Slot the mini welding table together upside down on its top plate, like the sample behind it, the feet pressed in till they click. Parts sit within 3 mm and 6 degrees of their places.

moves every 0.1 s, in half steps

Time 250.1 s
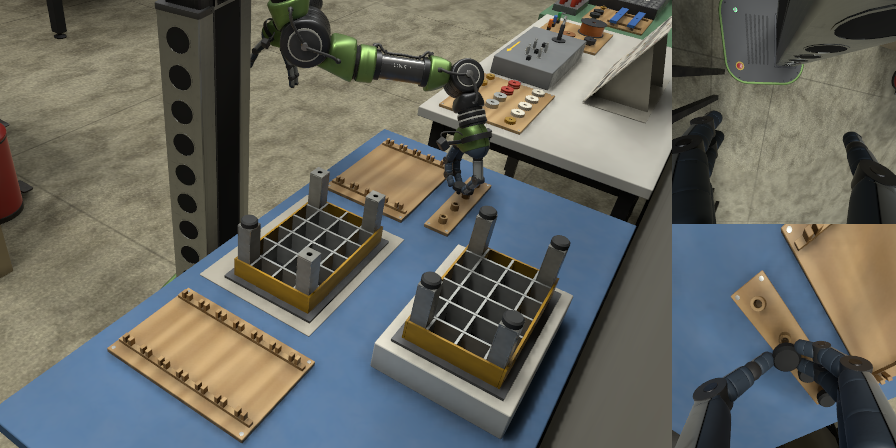C537 R587683545501600500455500589022t500481644i512520646m488520647e494615562 L472686677491599504411490545126t500575645i512426647m488426647e428581691

R492382494
R483382486499502502500
R463396466499506502500
R442416444502510501500
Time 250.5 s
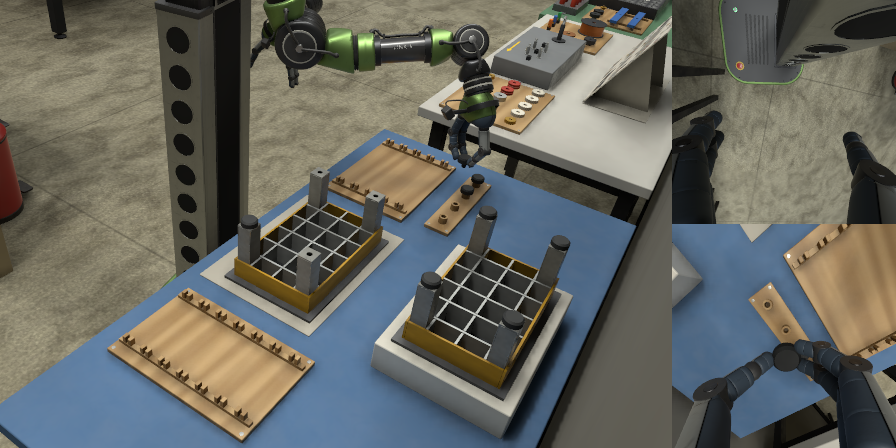C537 R585665543501600500456501590022t500481644i512520646m488520647e491616561 L472686677491599504411490545126t500575645i512426647m488426647e428581691

R420446422502514501500
R408470408502516501500
R401488401502518501500
R398496399502518501500
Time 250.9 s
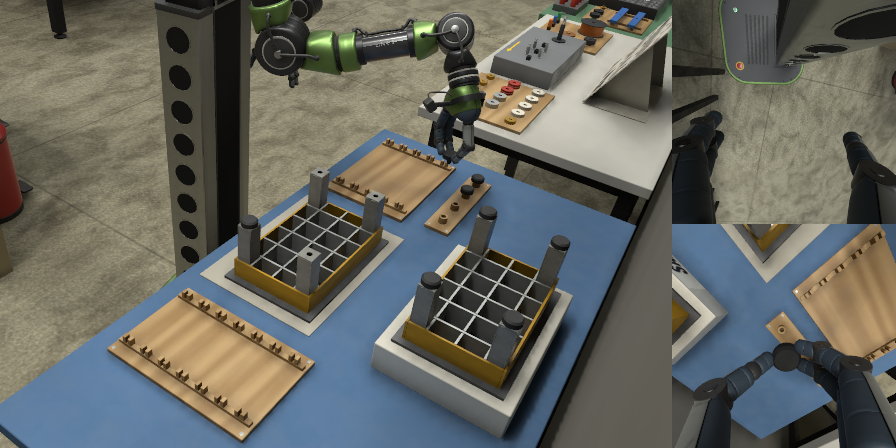C537 R572658530501600501463499593022t500481644i512520646m488520647e482619558 L472686677491599504411490545126t500575645i512426647m488426647e428581691

R398498399502518501500
R398500399500518503500
R398500399500518503500
R398500399499518502500
